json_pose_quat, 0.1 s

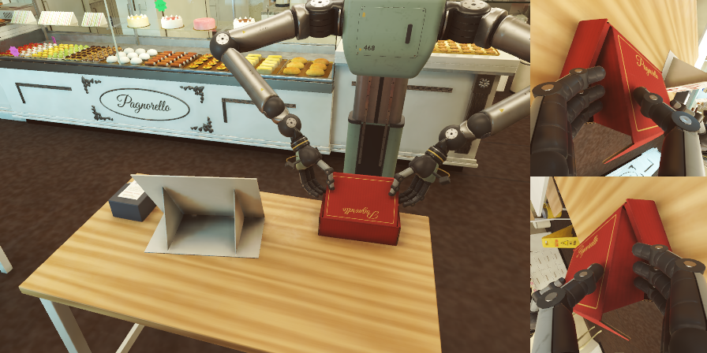R 463 -131 931, 38 59 -71, -26 -67 -70, 33, tips 0 -27 145, 23 24 146, 0 24 146, -23 25 147. L 449 96 932, 45 -55 -71, 34 -62 70, 32, tips 0 26 145, 23 -24 146, 0 -24 146, -23 -26 147. Base. Camera 1469 -8 1642, -79 -26 -55, -29 96 -3
{"right": {"position": [0.463, -0.131, 0.931], "rotation": [0.356, -0.904, 0.196, -0.131], "gripper": 0.033, "thumb": [0.000, -0.027, 0.145], "index": [0.023, 0.024, 0.146], "middle": [0.000, 0.024, 0.146], "ring": [-0.023, 0.025, 0.147]}, "left": {"position": [0.449, 0.096, 0.932], "rotation": [0.353, 0.888, 0.252, 0.151], "gripper": 0.032, "thumb": [0.000, 0.026, 0.145], "index": [0.023, -0.024, 0.146], "middle": [0.000, -0.024, 0.146], "ring": [-0.023, -0.026, 0.147]}, "base": [0.000, 0.000, 0.000]}

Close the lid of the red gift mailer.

{"right": {"position": [0.463, -0.132, 0.928], "rotation": [0.361, -0.902, 0.194, -0.137], "gripper": 0.032, "thumb": [0.000, -0.026, 0.145], "index": [0.023, 0.025, 0.147], "middle": [0.000, 0.024, 0.147], "ring": [-0.023, 0.023, 0.146]}, "left": {"position": [0.450, 0.097, 0.931], "rotation": [0.356, 0.886, 0.250, 0.159], "index": [0.023, -0.024, 0.147], "middle": [0.000, -0.024, 0.147], "ring": [-0.023, -0.023, 0.146]}}
